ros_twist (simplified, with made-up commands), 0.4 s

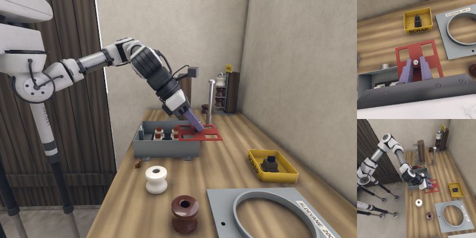R 777 -111 141, 64 1 -77, 1 -100 0, 19. Base. Camera 706 -598 330, 2 94 -33, 100 -2 1

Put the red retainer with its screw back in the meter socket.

twist: {linear: {x: -0.135, y: 0.199, z: 0.008}, angular: {x: 0.00, y: 0.00, z: 0.00}}
gripper: {position: 0.000}
cmd_vel: {linear: {x: 0.000, y: 0.000}, angular: {z: 0.000}}
